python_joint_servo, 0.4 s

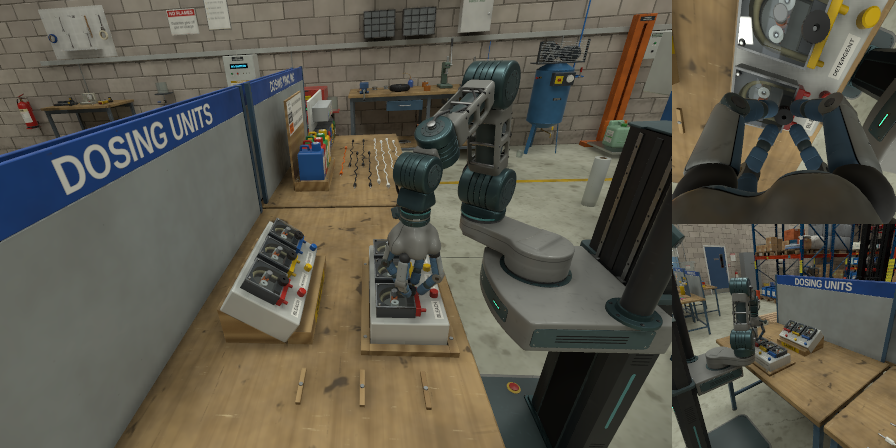R joints 54 -102 7 116 0 57 -104, 377 112 136, 0 0 -100, -88 47 0, 29, tips 0 -24 157, 24 0 157, 0 24 157, -24 0 157. Torso joints 577. Base. Camera 473 723 612, 9 -88 -46, -100 -8 -5
arm.servo_j([0.938, -1.776, 0.127, 2.023, -0.008, 0.990, -1.812])
arm.gripper.move(0.029)
arm.move_thumb(0.000, -0.024, 0.157)
arm.move_index(0.024, 0.000, 0.157)
arm.move_middle(0.000, 0.024, 0.157)
arm.move_ring(-0.024, 0.000, 0.157)
torso.move(0.577)
base.move(0.000, 0.000, 0.000)

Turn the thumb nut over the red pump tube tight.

arm.servo_j([0.949, -1.788, 0.138, 2.018, -0.002, 0.983, -2.780])
arm.move_middle(0.000, 0.023, 0.157)
